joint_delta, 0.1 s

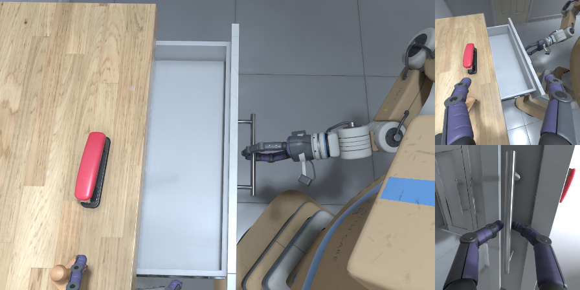R joints 37 42 -110 125 53 -29 25, 342 -75 792, 72 60 -34, 27 20 94, 12, tips 0 -15 146, 0 13 147. L joints 13 140 -21 129 12 42 -166, 329 269 1082, 30 -70 -65, -91 -42 3, 126, tips 0 75 146, 0 -74 147. Torso joints 420. Camera 212 184 1718, 21 -24 -95, -78 -63 -1

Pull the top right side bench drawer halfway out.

R500500500500500500500508t500497500i500505500
